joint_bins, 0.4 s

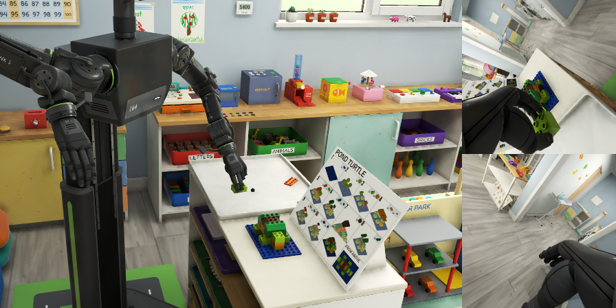R joints 55 139 -60 144 82 -44 47, 277 -441 421, -1 0 -100, 92 -39 0, 81, tips 13 -10 103, 18 89 104, 3 90 105, -11 90 102, -24 88 86. L joints -18 61 -32 130 7 -44 19, 328 231 111, 18 22 -96, -75 66 1, 26, tips 13 -21 104, 20 -60 106, 5 -60 105, -8 -36 47, -18 -35 43. Torso joints 837. Base. Camera 1008 -1177 910, -41 82 -40, 88 47 5

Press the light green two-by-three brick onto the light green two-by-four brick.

128 128 128 128 128 128 128 255 128 128 128 128 128 128 128 128 128 128 128 128 128 128 128 197 120 83 104 199 137 48 36 128 129 128 128 127 128 128 127 128 128 128 128 128 128 128 128 128 128 128
